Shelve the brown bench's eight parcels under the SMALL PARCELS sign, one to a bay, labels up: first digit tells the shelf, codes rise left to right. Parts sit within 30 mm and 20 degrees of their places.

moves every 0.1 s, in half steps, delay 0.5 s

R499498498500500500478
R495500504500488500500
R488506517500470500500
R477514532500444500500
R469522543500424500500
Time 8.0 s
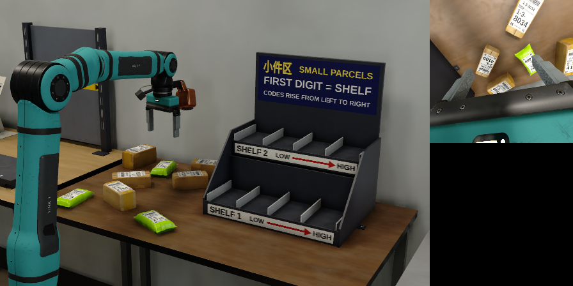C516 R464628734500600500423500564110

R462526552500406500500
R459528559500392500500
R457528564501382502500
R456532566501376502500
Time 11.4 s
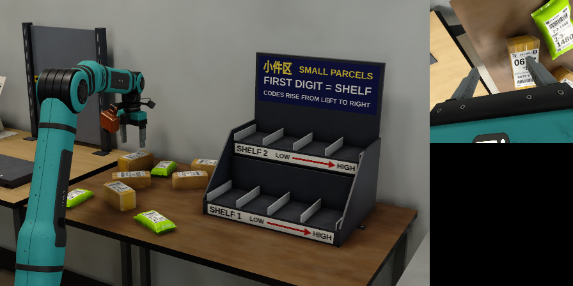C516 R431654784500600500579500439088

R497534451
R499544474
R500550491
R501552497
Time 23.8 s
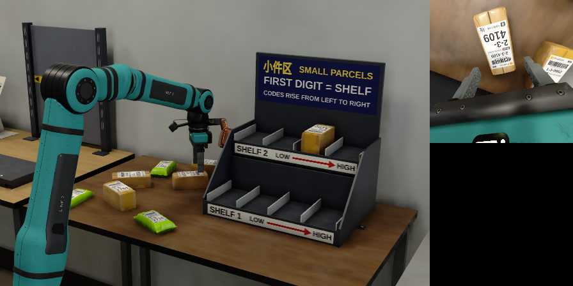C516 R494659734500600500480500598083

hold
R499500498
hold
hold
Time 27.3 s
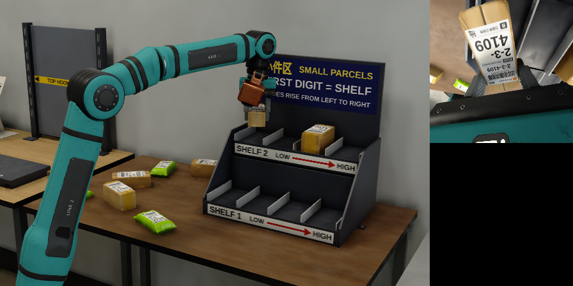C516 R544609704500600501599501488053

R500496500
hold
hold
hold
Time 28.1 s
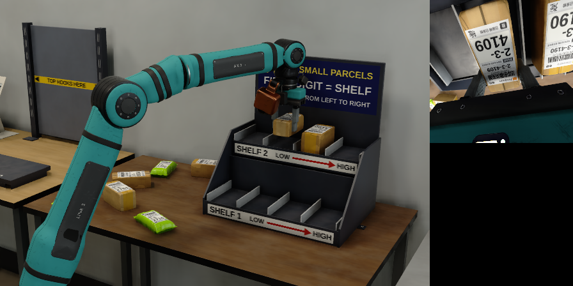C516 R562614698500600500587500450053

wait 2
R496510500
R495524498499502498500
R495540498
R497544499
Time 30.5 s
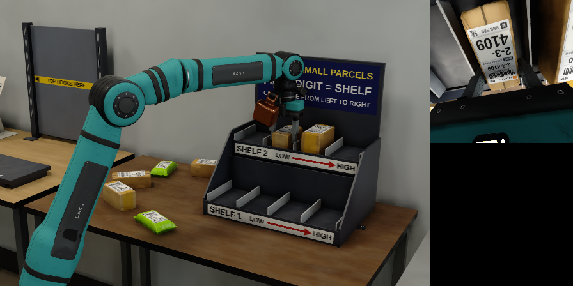C516 R562623699500600500586500449060

R372482561500492500500
R361494572500490500500
R352508581500488500500
R349518584500488500500
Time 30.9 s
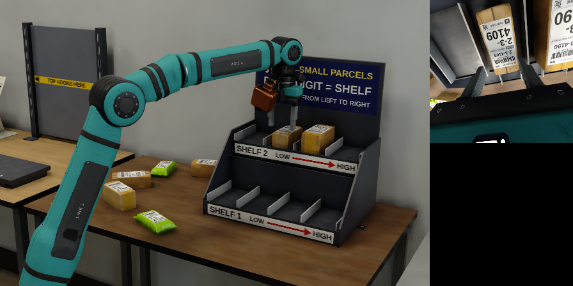C516 R559611700500600500586500450073

R349532589501488502500
R352544590501486502500
R358560589503486501500
R363574585503486501500
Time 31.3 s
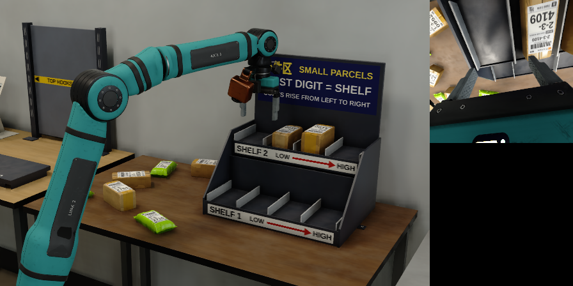C516 R539607709500600500588500453097

R370588581503486501500
R374598580501484502500
R379606577501484502500
R383610576501484502500
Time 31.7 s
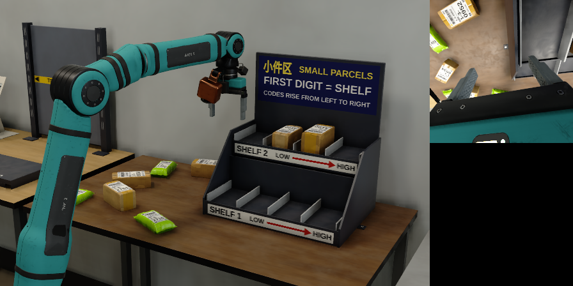C516 R515612723500600499591499459097

R388610573501486502500
R394608571501486502500
R402602565500488500500
R412596558502488499500
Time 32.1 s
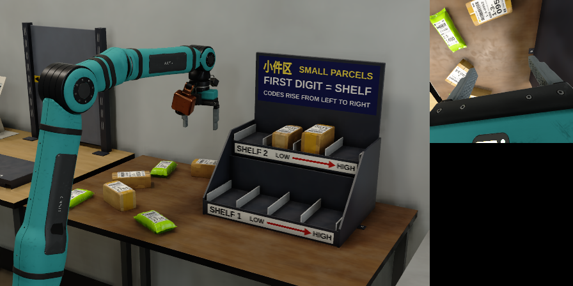C516 R493626738500600500594499467097

R428580549503490501500
R442564537501490502500
R464538523501494502500
hold
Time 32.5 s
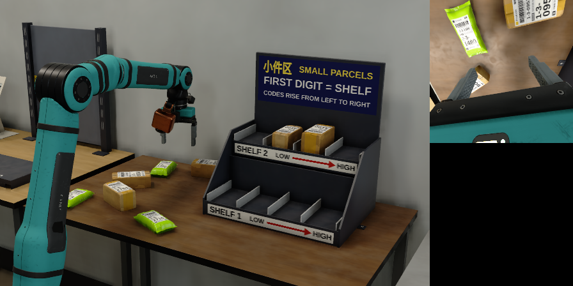C516 R474644750500600500597500476097

hold
hold
hold
hold
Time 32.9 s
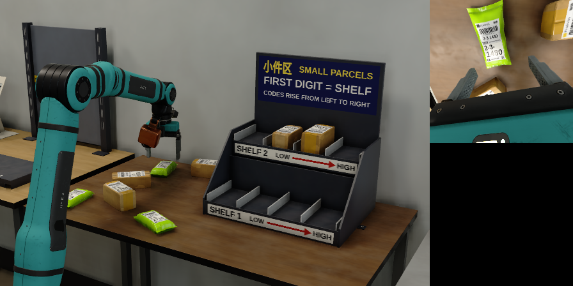C516 R460659759500600500598500482097

hold
R503498497
R505498496
hold
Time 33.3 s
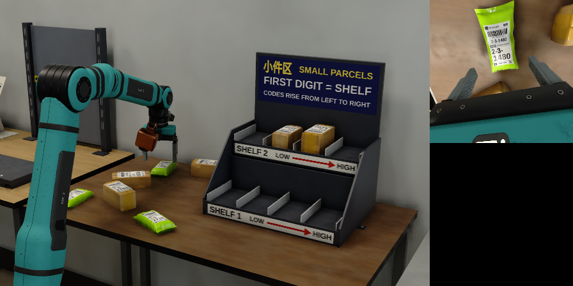C516 R458662761500600500599500483097

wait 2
R499512498
R499528498
R499548498
R499556498
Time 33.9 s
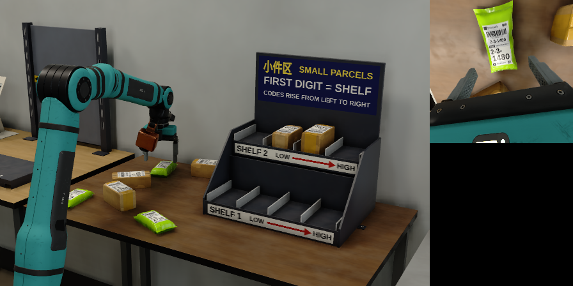C516 R459662761500600500599500483097

R501554497
R501544497
R501526497
hold
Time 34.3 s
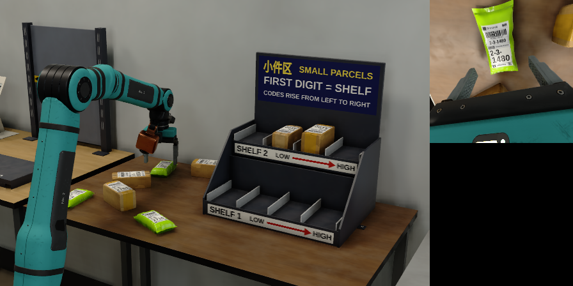C516 R459665761500600500599500483097

hold
hold
R499496498500500500460
R499496498500500500460
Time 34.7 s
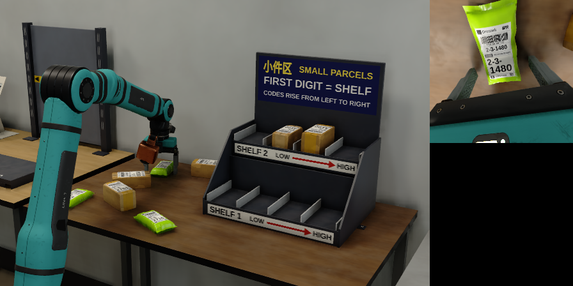C516 R459674761500600500599500483097

R499496498500500500460
R501498497500500500460
R501496497500500500490
R501486497500500500490
R501472497500500500490
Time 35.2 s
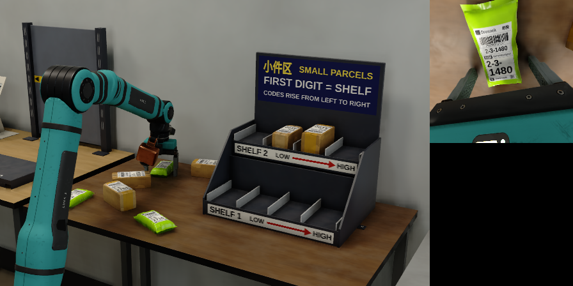C516 R459675761500600500599500483093

R501446497
R505426496
R521404484500504500500
R543392469500508500500
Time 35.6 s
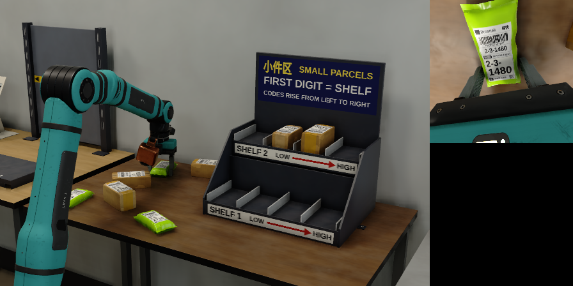C516 R458675761500600500599500483067

R569384449500512500500
R585382437502514499500
R601382427502516499500
R609382421500518500500
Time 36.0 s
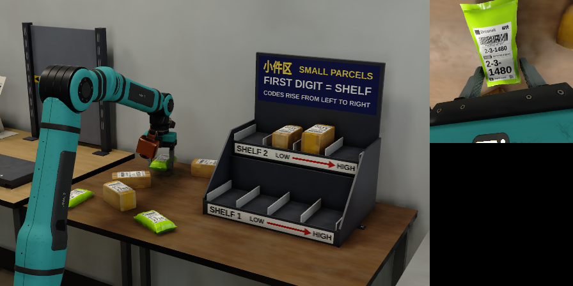C516 R459666761500600500599500483067

R615386419500520500500
R618390417500520500500
R621396414499520498500
R625400412499520498500
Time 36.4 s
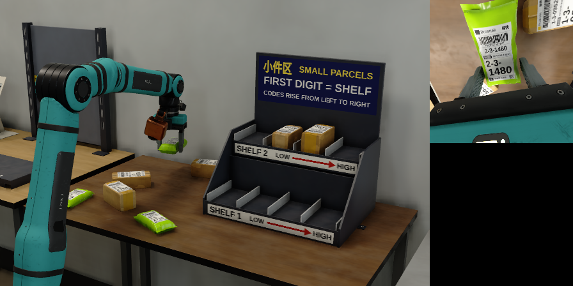C516 R470648753500600500597500477067

R631410411499520498500
R634420412499518498500
R637438415499516498500
R637458420499514498500
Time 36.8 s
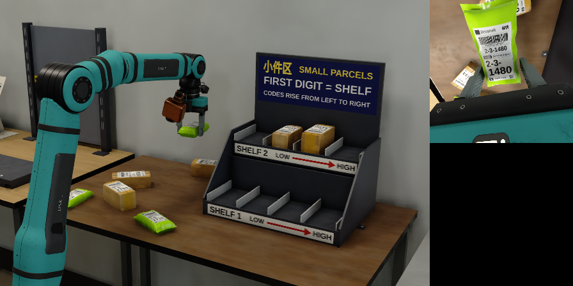C516 R489629740499600501594501466067

R633484430499512498500
R621506442
R598528460499506498500
R572542476
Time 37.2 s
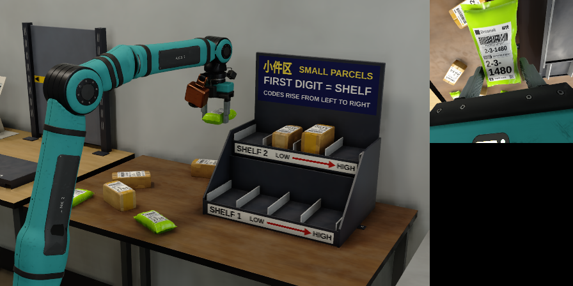C516 R511614725499600501590501456067

R542536490
hold
hold
hold
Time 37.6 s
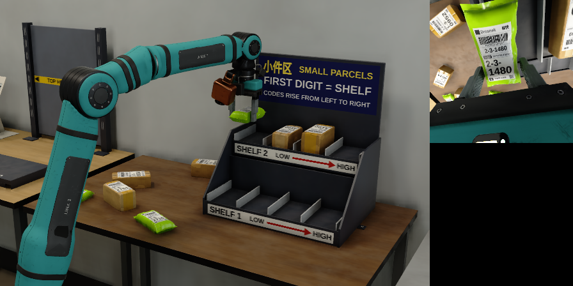C516 R532611714500600500587501450067

hold
hold
R496498502
hold
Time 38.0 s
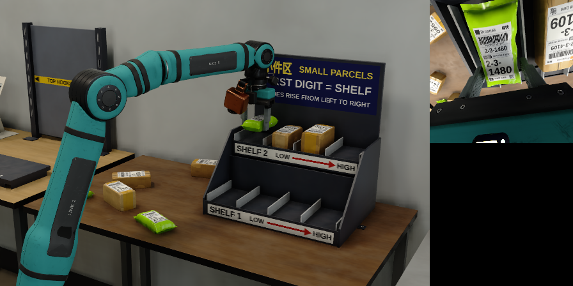C516 R540617712500600500586500449067

hold
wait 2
R496510500500492500500
R495524498500486500500
R495540498500486500500
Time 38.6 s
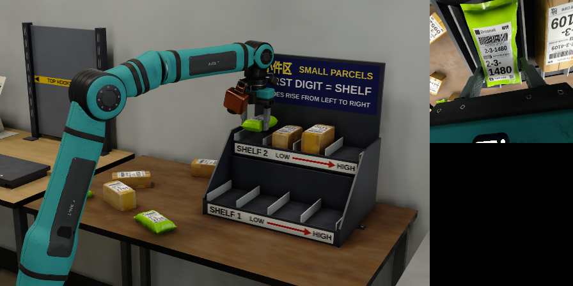C516 R540617712500600500586500449067

R497546497500490500500
R497540499
R497530499
R497516499
hold
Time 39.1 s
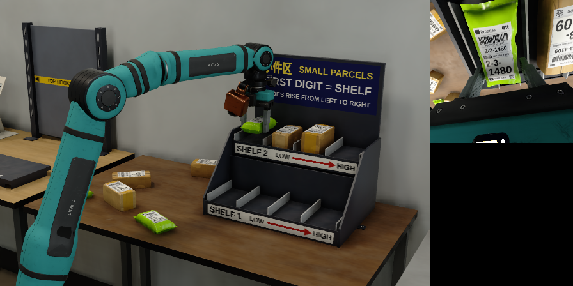C516 R540620712500600500588500453067

hold
hold
R497498499500500500514
R497498499500500500507
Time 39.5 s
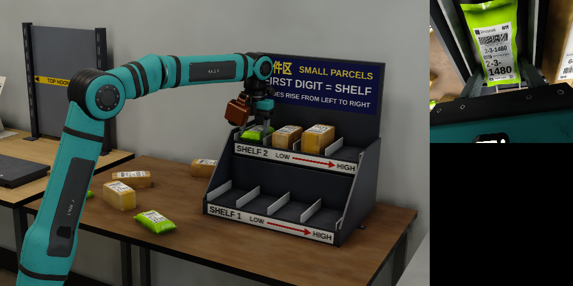C516 R539627712500600500590500456067

hold
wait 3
R500496500
R500484500
R498468501
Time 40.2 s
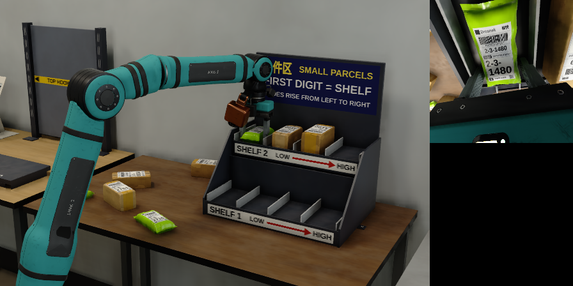C516 R539627712500600500590500456068

R497444499
R493426499500496500500
R474424501500484500500
R447434504500466500514
R409454513500446500500
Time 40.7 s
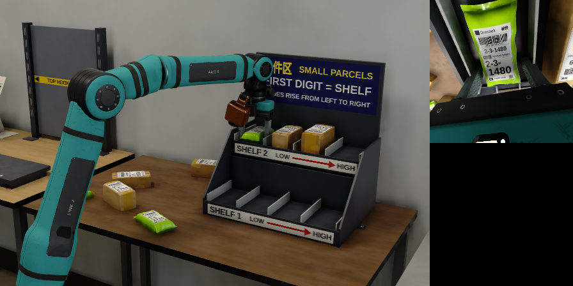C516 R540626712500600500590500456074

R380474522500432500500
R357498533500418500500
R342520539500410500500
R338542539500404500500
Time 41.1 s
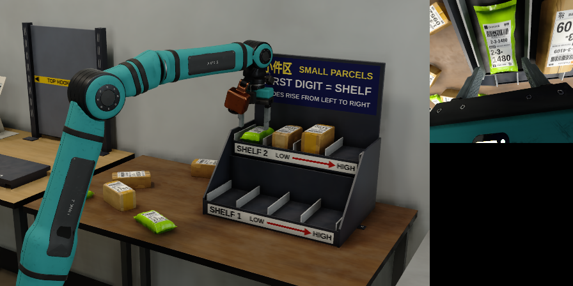C516 R538616712500600500592500460074

R339560538500400500500
R345578536501398502500
R349590536501398502500
R353596534501398502500
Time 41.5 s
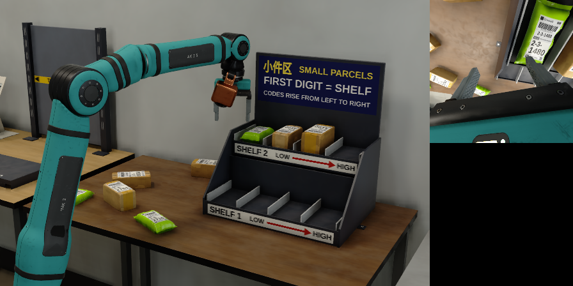C516 R518612716500600500600500499088

R355600533500398500500
R357602534500400500500
R361604533501404502500
R367602532501412502500
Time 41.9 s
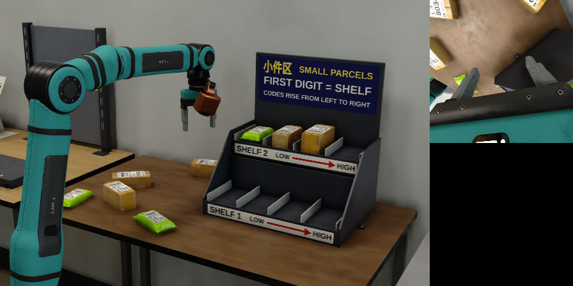C516 R492623723500600500584500555088

R376596528501418502500
R396582523503430501500
R420562517503442501500
R452536511503464501500
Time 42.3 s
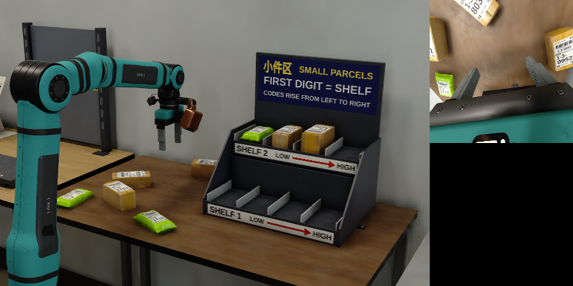C516 R468640729501600499539501592088

R478516506501482502500
hold
hold
hold
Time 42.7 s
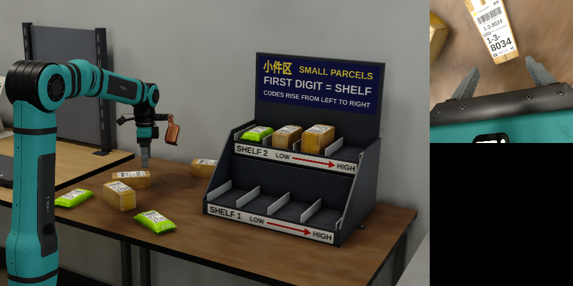C516 R447656734500600499492501600088

hold
hold
R501496497
R502496495
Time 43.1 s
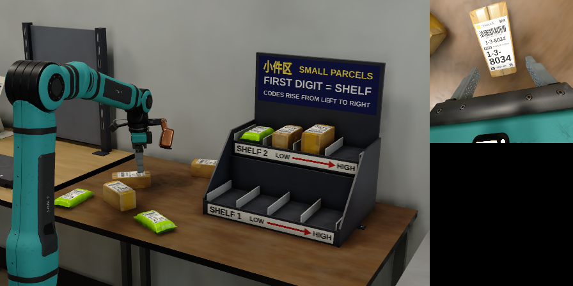C516 R443659735500600500480500598088

hold
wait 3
R499514498
R499532498
R499554498
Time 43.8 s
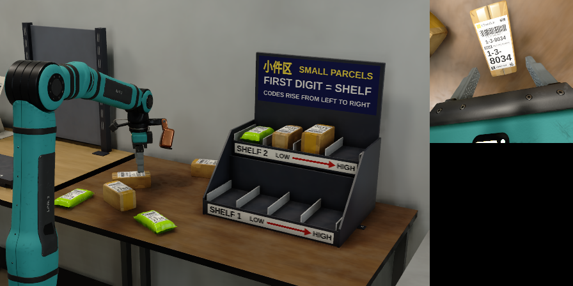C516 R443659735500600500481500598088

R499562498
R499558498
R499546498
R499528498
hold
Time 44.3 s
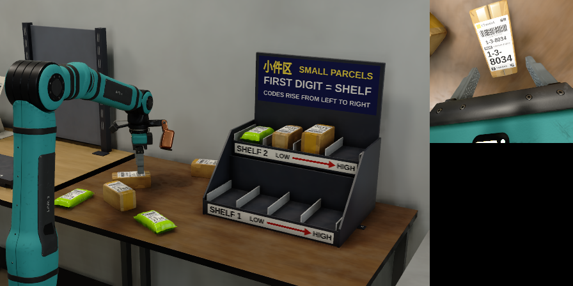C516 R443661735500600500481500598088

hold
hold
R501498497500500500460
R501498497500500500460
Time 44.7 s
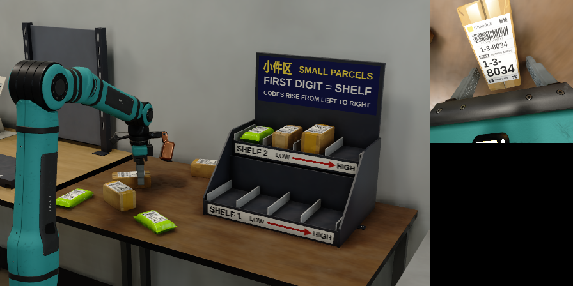C516 R443671735500600500481500598088

R501498497500500500460
R499498498502500499490
R499496498500500500490
R499486498500500500490
